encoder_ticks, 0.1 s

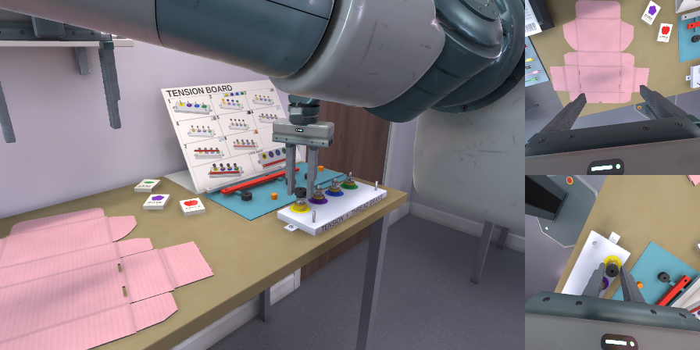R joints 73 14 -82 119 -103 101 165, 436 22 61, 0 0 -100, 88 47 0, 36. L joints 137 74 -122 113 106 -98 36, 471 474 270, 0 0 -100, 0 -100 0, 128. Torso joints 672. Base. Camera -106 539 380, 75 -56 -35, -60 -80 0
2879,2205,1113,3405,876,3196,3925,36,3608,2890,657,3333,3255,937,2463,128,672,0,0,2048

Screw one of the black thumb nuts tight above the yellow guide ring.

2883,2206,1110,3406,879,3194,3889,43,3608,2891,657,3333,3255,936,2463,128,672,0,0,2048
